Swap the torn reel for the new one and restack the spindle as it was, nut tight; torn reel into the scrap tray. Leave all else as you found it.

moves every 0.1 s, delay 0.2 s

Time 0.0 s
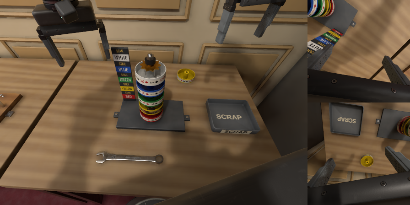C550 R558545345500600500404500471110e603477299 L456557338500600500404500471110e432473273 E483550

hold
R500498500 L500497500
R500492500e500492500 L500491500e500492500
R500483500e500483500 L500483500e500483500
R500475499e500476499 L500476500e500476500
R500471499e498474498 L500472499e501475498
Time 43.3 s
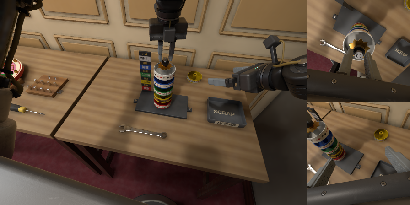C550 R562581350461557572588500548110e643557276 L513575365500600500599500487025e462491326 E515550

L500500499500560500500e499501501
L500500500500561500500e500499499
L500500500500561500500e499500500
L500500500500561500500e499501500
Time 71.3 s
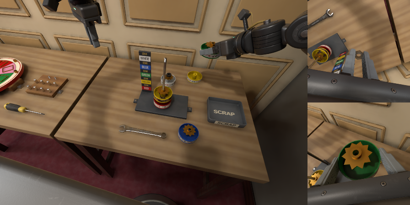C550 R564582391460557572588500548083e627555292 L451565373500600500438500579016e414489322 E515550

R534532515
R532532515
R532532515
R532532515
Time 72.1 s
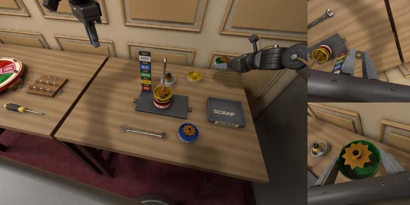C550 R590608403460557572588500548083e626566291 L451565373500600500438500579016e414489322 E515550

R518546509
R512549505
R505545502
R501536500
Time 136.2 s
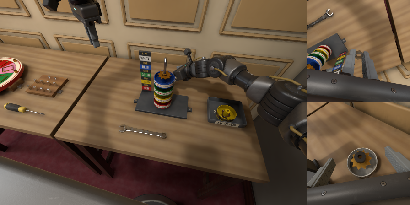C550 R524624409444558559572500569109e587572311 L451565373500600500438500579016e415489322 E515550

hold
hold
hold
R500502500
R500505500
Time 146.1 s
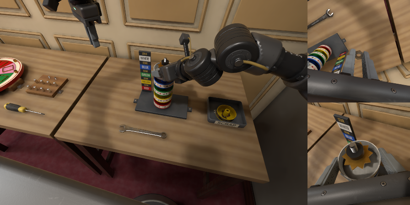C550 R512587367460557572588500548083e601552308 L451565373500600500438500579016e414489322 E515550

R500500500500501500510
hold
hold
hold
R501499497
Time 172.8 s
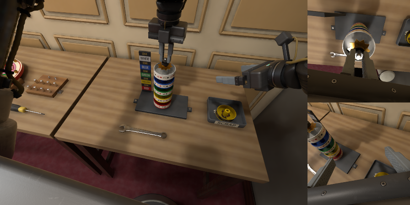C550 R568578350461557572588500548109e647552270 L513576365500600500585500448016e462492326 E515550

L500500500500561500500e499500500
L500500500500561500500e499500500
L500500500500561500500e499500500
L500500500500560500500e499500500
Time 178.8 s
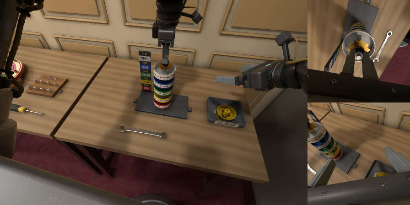C550 R568578350461557572588500548109e647552269 L513576365500600500461500408016e462492326 E515550

L500500500500526500500
L500500500500523500500
L500500500500523500500
L500500500500523500500
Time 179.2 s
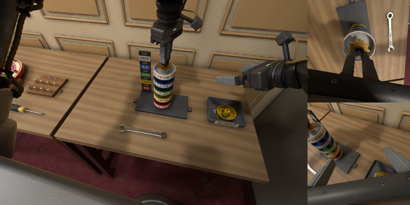C550 R568578350461557572588500548109e647552269 L513576365500600500432500427016e462491326 E515550

L500500500500523500500
L500500500500516500500
hold
hold
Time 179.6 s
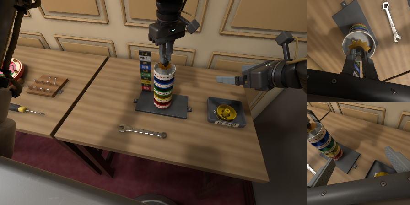C550 R568578350461557572588500548109e647552270 L513576365500600500413500451016e462490324 E515550

hold
L500500500500502500511
hold
hold
hold
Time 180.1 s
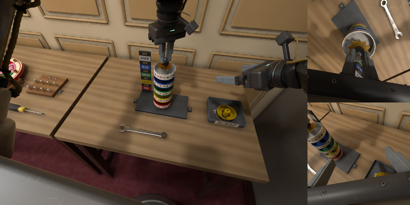C550 R568578350461557572588500548109e647552270 L513576365500600500413500451016e463490324 E515550

hold
hold
L499497500500500500503
L500492500
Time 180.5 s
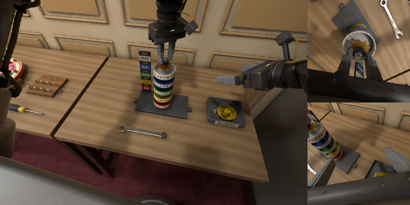C550 R568578350461557572588500548109e647552269 L513576365500600500412500453027e463490324 E515550

L499483500500500500506
L499474499
L495470499500500500508
L488474499
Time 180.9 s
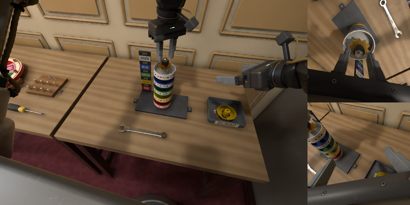C550 R568578349461557572588500548109e647552269 L513571365500600500412500453036e463487322 E515550

L476482500500500500511
L463490500
L453495500500500500512
L447498500
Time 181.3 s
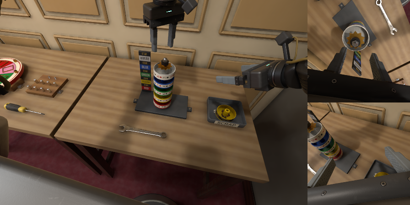C550 R568578350461557572588500548109e646552270 L506562365500600501412500453055e456482318 E515550

L447498500500500500509
L453498499e458500501
L464499499500500500503e466503503
L475499500e478503502
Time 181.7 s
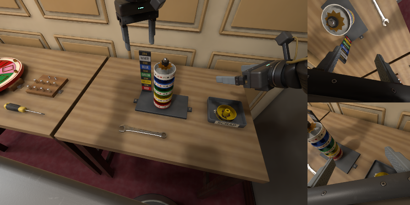C550 R568578350461557572588500548109e647552270 L486561365500600501412501453077e438479317 E515550

L486499500
hold
hold
hold
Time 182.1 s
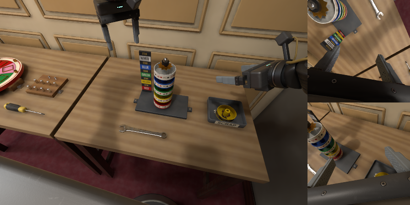C550 R568578350461557572588500548109e647552269 L477561365501600501412501453080e432480318 E515550

hold
hold
hold
L500500500
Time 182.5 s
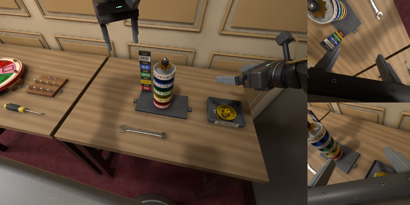C550 R568578350461557572588500548109e647552269 L477561365500600501412501453080e432480318 E515550

hold
hold
hold
hold
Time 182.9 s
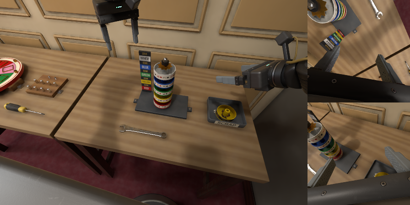C550 R568578350461557572588500548109e647552270 L477561365500600501412501453080e432480318 E515550

hold
hold
hold
hold
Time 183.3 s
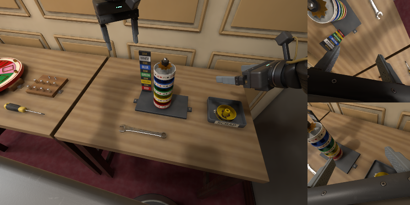C550 R568578350461557572588500548109e647552270 L477561365500600501412501453080e432480318 E515550

done
